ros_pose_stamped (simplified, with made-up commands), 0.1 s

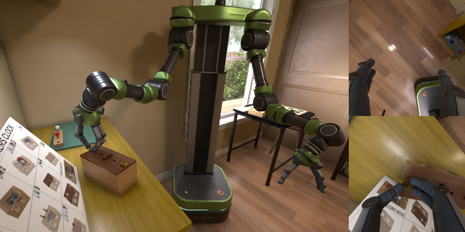R 614 -565 935, 1 0 -100, 19 98 1, 14, tips 0 -16 145, 12 15 146, -12 15 146. L 613 282 767, 22 -6 -97, -25 -97 0, 126, tips 0 75 145, 12 -74 147, -12 -74 147. Base. Camera 1159 -273 1258, -94 2 -34, 1 100 3
right_pose: {position: {x: 0.6135, y: -0.5652, z: 0.9347}, orientation: {x: 0.096, y: 0.995, z: 0.003, w: 0.005}}
right_gripper: {position: 0.0139}
right_thumb: {thumb_x: 0.0000, thumb_y: -0.0161, thumb_z: 0.1454}
right_index: {index_x: 0.0115, index_y: 0.0148, index_z: 0.1463}
right_middle: {middle_x: -0.0115, middle_y: 0.0150, middle_z: 0.1462}
left_pose: {position: {x: 0.6128, y: 0.2821, z: 0.7665}, orientation: {x: 0.985, y: -0.124, z: 0.116, w: 0.015}}
left_gripper: {position: 0.1261}
left_thumb: {thumb_x: 0.0000, thumb_y: 0.0752, thumb_z: 0.1454}
left_index: {index_x: 0.0115, index_y: -0.0741, index_z: 0.1465}
left_middle: {middle_x: -0.0115, middle_y: -0.0741, middle_z: 0.1465}
base: {forward: 0.0000, left: 0.0000, turn_left: 0.000}

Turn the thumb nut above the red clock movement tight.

right_pose: {position: {x: 0.6117, y: -0.5655, z: 0.9323}, orientation: {x: 0.383, y: 0.924, z: -0.002, w: -0.001}}
right_gripper: {position: 0.0129}
right_thumb: {thumb_x: 0.0000, thumb_y: -0.0156, thumb_z: 0.1456}
right_index: {index_x: 0.0115, index_y: 0.0150, index_z: 0.1472}
right_middle: {middle_x: -0.0115, middle_y: 0.0145, middle_z: 0.1464}
left_pose: {position: {x: 0.6129, y: 0.2816, z: 0.7665}, orientation: {x: 0.985, y: -0.124, z: 0.116, w: 0.015}}
base: {forward: 0.0000, left: 0.0001, turn_left: 0.000}
